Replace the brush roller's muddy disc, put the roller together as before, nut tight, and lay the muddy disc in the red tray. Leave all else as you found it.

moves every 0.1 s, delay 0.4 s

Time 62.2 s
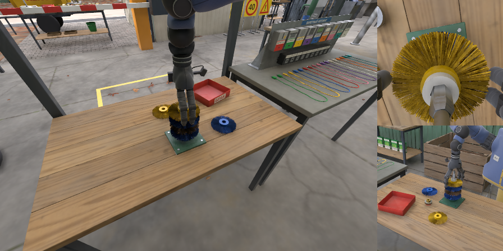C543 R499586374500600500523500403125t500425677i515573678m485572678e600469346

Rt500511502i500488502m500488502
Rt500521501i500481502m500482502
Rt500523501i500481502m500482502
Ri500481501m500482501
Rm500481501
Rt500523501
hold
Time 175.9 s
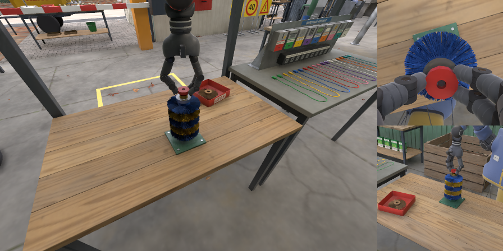C543 R498564374500600500600500505031t500473676i515526677m485527678e588437317

R499499499500548500500
R498499498501548500500
R498498498501549500500e506512511
R498499499500548500500
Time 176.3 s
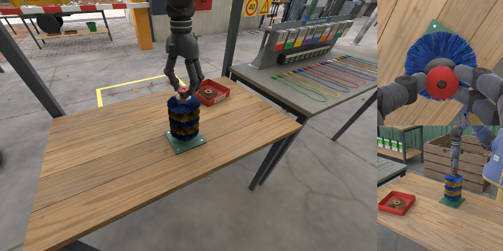C543 R499564374500600500577500436031t500473676i515526677m485527678e592443322

R498499498500549500500e505512510
R498499498500549500500
R498499498500548500500
R498499499500548500500e504511510
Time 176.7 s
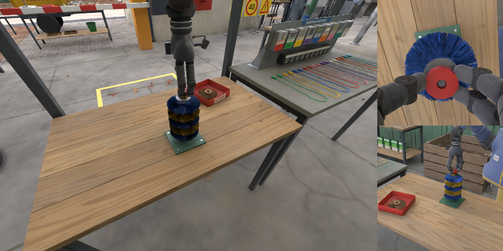C543 R499564374500600500514500401031t500473676i515526677m485526678e595447327

R497498499500548500500t500523491i500483495
R497498498500549500500e504511509
R497499499500549500500
R497499499501549499500e503510509
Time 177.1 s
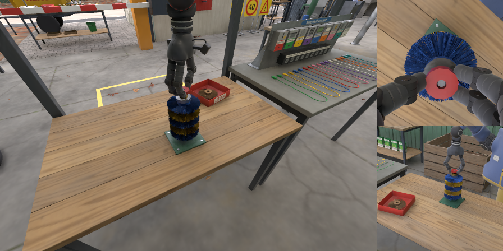C543 R499564374500600500444500417031t500473676i515526677m485526678e598452331

R497498499501548500500
R497499499500548500500e504511509
R498499499500549500500
R497499499500549500500e502510508
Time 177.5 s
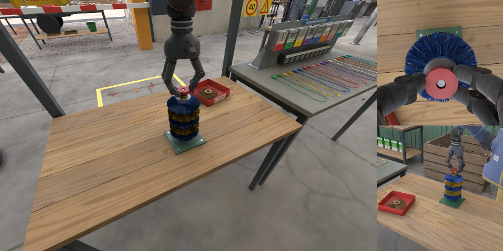C543 R499564374500600500403500477031t500472676i515526677m485526677e600456335

R497499499500549500500
R497499499500548500500e502510508
R497499499500547500500t500521493i500487496m500486496
R498499499500532500500t500509497i500494498m500494498e501503502
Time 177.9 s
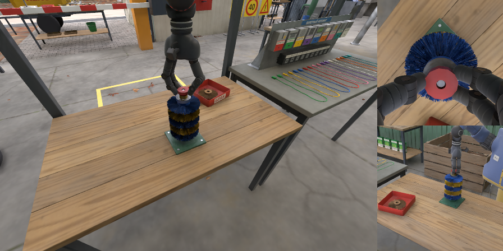C543 R499564374500600500412500548031t500472676i515526677m485526677e601461338

R498498499500513500500t500499500i500501500m500501500
Rt500498500i500502500m500502500e499495496
Rt500497500i500503500m500503500
R499499499t500497500i500504500m500503500
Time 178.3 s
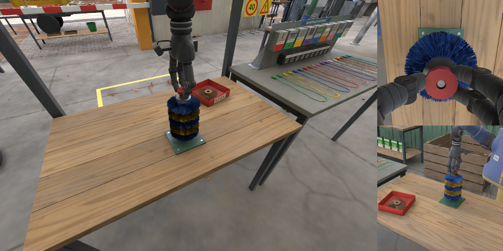C543 R499564374500600500464500593031t500472676i515526677m485526677e602464341

Rt500495500i500506500m500506500
hold
Rm500503500
hold
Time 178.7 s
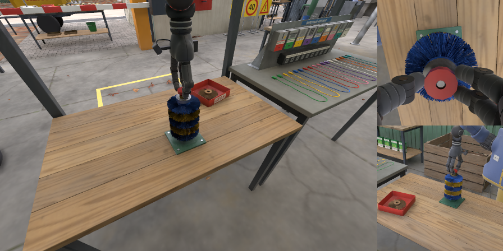C543 R499564374500600500469500595038t500469677i515529678m485529678e601462339

R499499499500499500500
R499499499500486500500e497492494
R499499499500470500500
R499498499501461500500e497490492
R500499500500457500500
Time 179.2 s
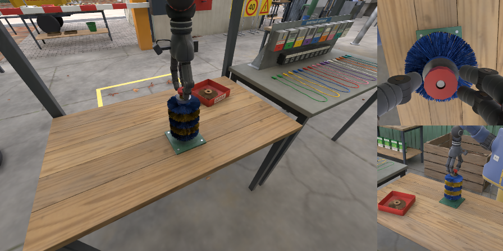C543 R499564374500600500469500595047t500464677i515534678m485534678e602462339

R500498500500454500500e497491493
R499499499500452500500
R499499499500452500500e497491493
R499499499500452500500
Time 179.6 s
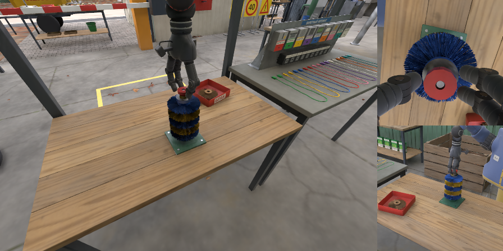C543 R499564374500600500436500577047t500464677i515534678m485534678e600458336

R499498499500454500500e497492492
R499499500500456500500
R499498500500456500500e499498498
R499499499500453500500
